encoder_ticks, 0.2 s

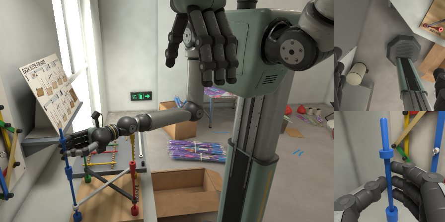R joints -3 -4 -7 101 -14 -10 88, 657 -65 300, 93 36 -1, 36 -93 0, 1, tips 0 -10 144, 23 9 146, 0 9 146, -23 9 146. L joints 163 35 -138 112 -76 51 -122, 441 260 602, 0 0 -100, 0 -100 0, 126, tips 0 76 145, 23 -74 147, 0 -74 147, -23 -74 147. Torso joints 912. Base. Camera 657 570 670, -44 -81 -38, -88 47 2
2016,2003,1969,3197,1886,1933,3048,1,0,-10,144,23,9,146,0,9,146,-23,9,146,3902,2445,475,3318,1186,2634,658,126,0,76,145,23,-74,147,0,-74,147,-23,-74,147,912,0,0,2048

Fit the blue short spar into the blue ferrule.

2015,2003,1969,3200,1886,1931,3049,0,0,8,135,23,-2,142,0,-3,141,-23,-2,142,3903,2446,475,3319,1185,2634,659,126,0,76,145,23,-74,147,0,-74,147,-23,-74,147,912,0,0,2048
